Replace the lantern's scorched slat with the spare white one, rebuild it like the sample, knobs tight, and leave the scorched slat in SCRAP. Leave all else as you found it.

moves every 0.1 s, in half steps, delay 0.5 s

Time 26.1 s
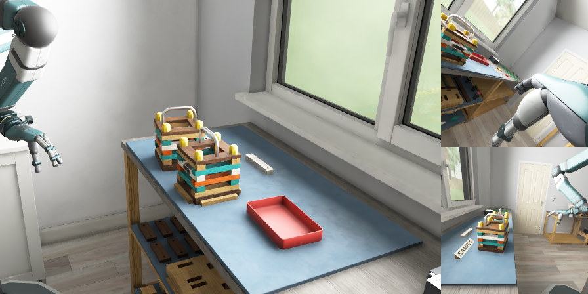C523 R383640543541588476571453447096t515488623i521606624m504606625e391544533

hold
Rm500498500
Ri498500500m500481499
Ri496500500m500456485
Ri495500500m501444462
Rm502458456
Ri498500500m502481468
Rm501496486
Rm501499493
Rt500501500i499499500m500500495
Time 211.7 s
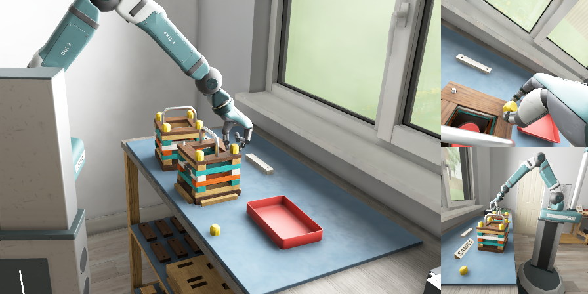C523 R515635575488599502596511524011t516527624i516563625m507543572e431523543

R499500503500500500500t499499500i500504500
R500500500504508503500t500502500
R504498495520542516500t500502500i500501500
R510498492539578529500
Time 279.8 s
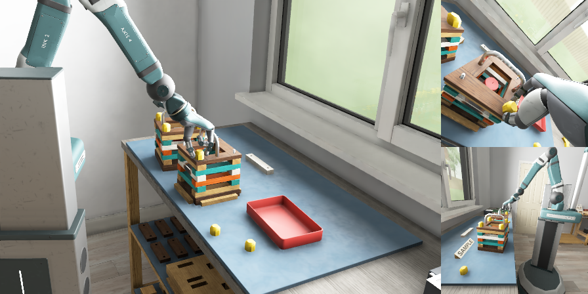C523 R489635562500600502597499526015t515525624i516566624m507544568e411512535

R498496513436404478500t501521493i503480493m500500499
R494498510436404467500t498500500i502500501m500500502
R497498506465446478500t498498500i501503501m500500502
R504496500514520508500i501502500
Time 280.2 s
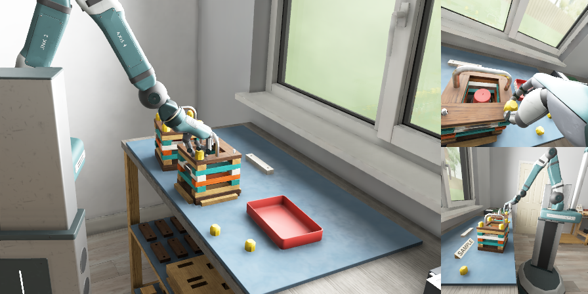C523 R489636562502597524600499495009t515530624i518564625m506544571e412512534

R508496493548572529500
R508498489561590528500t499501499
R503500489566594516500t500501500i497498500m500500504
R498502488571592504500
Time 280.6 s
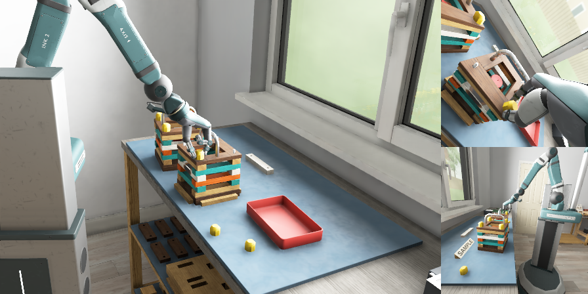C523 R489635562517597480580499560010t517529624i517564625m506543569e411512536

Rt501500500
R503500501482478501500t501507499i500494499
R503498510442426498500t502523493i503479492m500500497
R500498512432408489500t504537484i506466483
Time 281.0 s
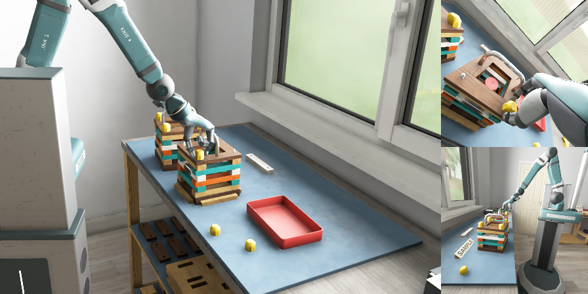C523 R489635562501600502596499526014t515525624i518566625m506543571e411512535

R495498512436406478500t501519494i503483494m500500499
R492498511438406466500t499498500i500502501m500500502
R491500509453428469500t499495501i499505501
R496498505477464483500t498495500
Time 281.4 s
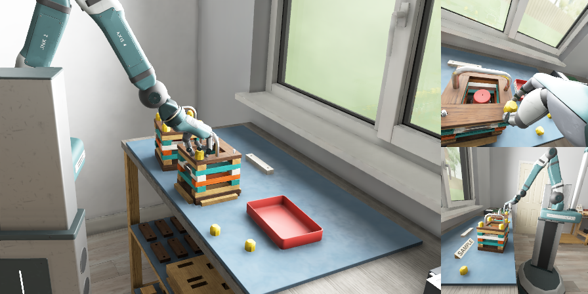C523 R489635562502597524600499495013t515526624i515565625m506543574e412512534

hold
hold
Rt500501500i500503500
hold
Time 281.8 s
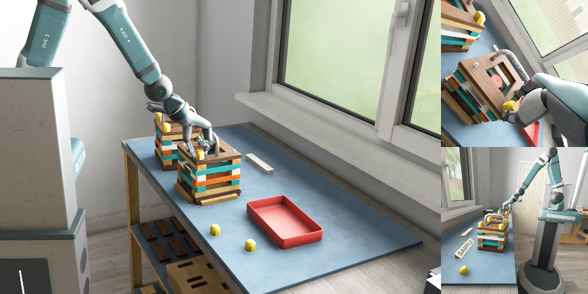C523 R489635562517596480579498561011t517527624i516563625m507543573e411512536

R500500500505506504500
R504498495524538519500
R510498492547572531500
R509498491560590531500
R505500488565594523500t500505500i500494500
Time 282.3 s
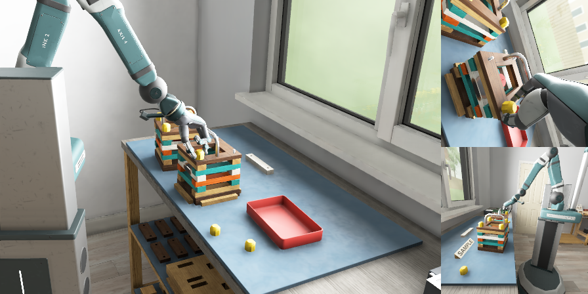C523 R489635562528592474569500572018t516523624i515568626m507543574e410512536

R499500487569594510500t499500500
R497502486562580500500i500494500
R500500496512516500500i500496500
R503498505457448501500t501516496i502484495m500500499
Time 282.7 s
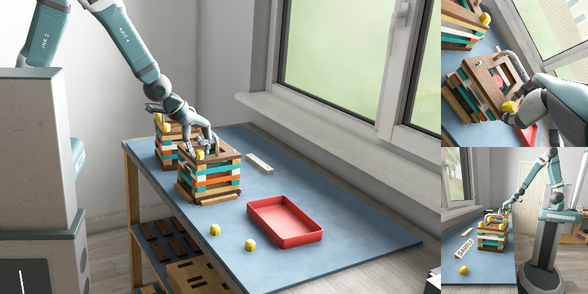C523 R489635562510598486586498551018t516524624i515570626m507543574e411512536

R502498512433412494500t503532489i505470486m500500497
R498498513432404485500t504537485i507466482m500500498
R492498511437406473500t502528491i504475489
R490500510448420467500t500510497i500493497m500500501
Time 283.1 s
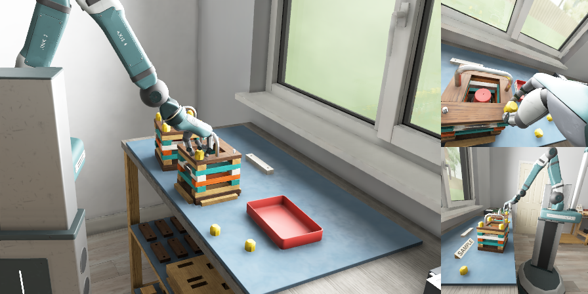C523 R489635562505595531599499486015t515525624i515566626m507543574e411512534

R496498502489484492500t499498500i498507500m500500502
R504496495534554525500t500496500i498508500
R509496491558588530500i498508501
R505498488564594522500t500500501i499499501
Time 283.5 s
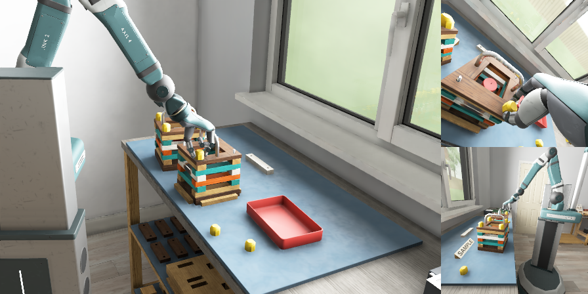C523 R489635562504600493592499538010t516527624i517562625m507544572e411512535

R499500487569594510500t500502500i500497500
R496502489562580500500t501519496i502483496m500500499
R500500496513516499500t500506500i501494500m500500501
R504498507457448501500t500504499i500496499
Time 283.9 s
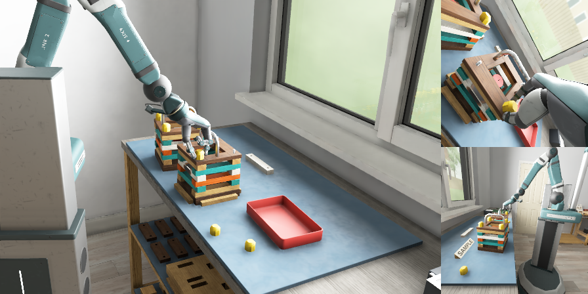C523 R489635562510598485586499551015t515525624i516567625m507544573e411512536

R504498511433412494500t502519494i503481493m500500499
R500500512432404485500t501522493i503480492m500500498
R492500511436406471500t500507499i501494499m500500499
R491500509446418468500t499498500i500503501m500500501
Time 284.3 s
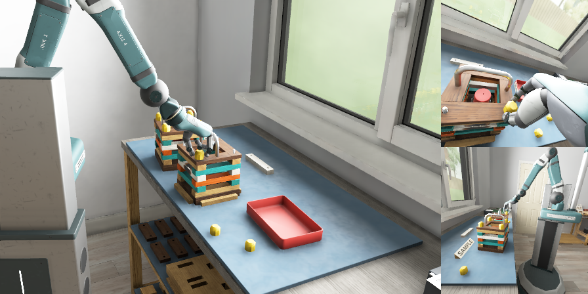C523 R489635562505595531599499486013t515527624i515565625m507544574e411512534

R499498503489482492500t498496500i500506501
R507496496533552523500t498495500i500506500
R507498492558586530500
R503500489564594522500t500507500i500494500
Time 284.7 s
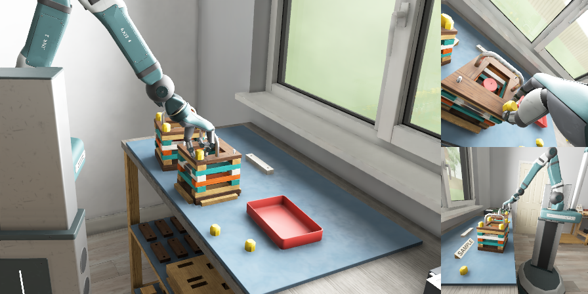C523 R489635562504600494593499538011t517528624i515563625m507544573e411512535

R499500487569594510500t500507500
R498502488563580502500i500494500
R501500497513516499500t500503499
R504498507457448501500t502518495i503483494m499500499
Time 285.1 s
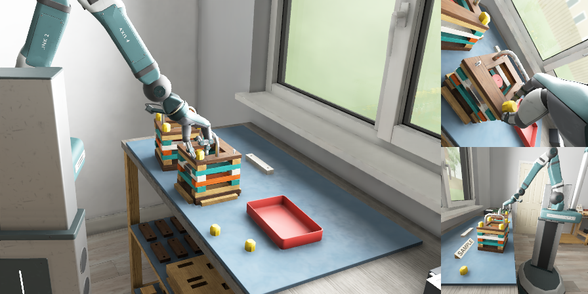C523 R489635562510598486586498551017t516524625i515568626m507544574e411512536

R502498512434414495500t503532487i505469486m500500497
R498498513432406485500t503529489i505472488m500500498
R492498511436404471500t500509498i500492498m501500500
R491500509448420467500t499497501i498503501m500500502
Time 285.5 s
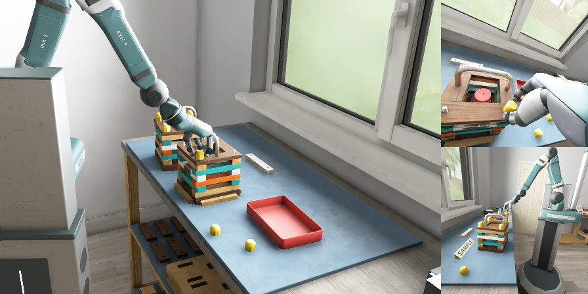C523 R489635562505595531599499486013t515526625i515565626m507544574e411512534

R499498503490484494500t498495500i500505501
R507496496534552525500t498494500i500506500
R509498491558586530500i500505500
R503500489564594522500t499508500i500493500
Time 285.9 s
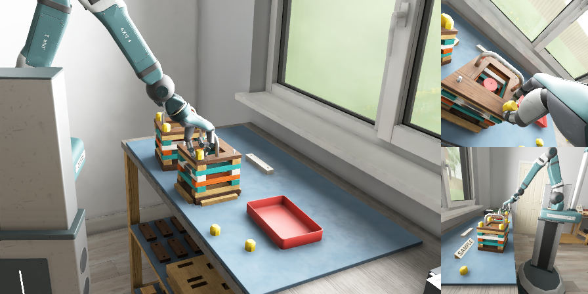C523 R489635562504600494592499538010t516528624i517563625m507544572e411512535

R499502487569594510500t499508500i500493500m500500501
R497502486564580501500i501492499
R500500496513516499500t501509498i501490497
R504498507457448501500t503524492i504476491m500500497
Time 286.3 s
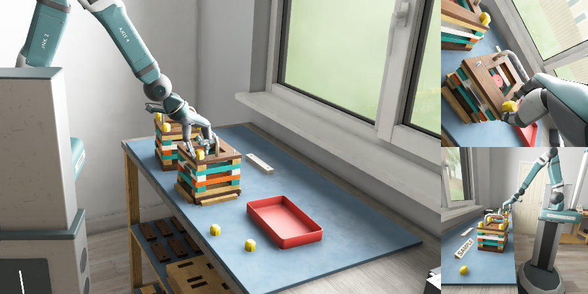C523 R489635562510598485586499551017t516524625i515568626m507544574e411512536

R502498512434414495500t503527490i504473489
R498498513432406485500t502517495i503483495m500500498
R493500513436406471500t501505499i498494498m500500501
R491500512448420467500t502498500i492504500m500500503
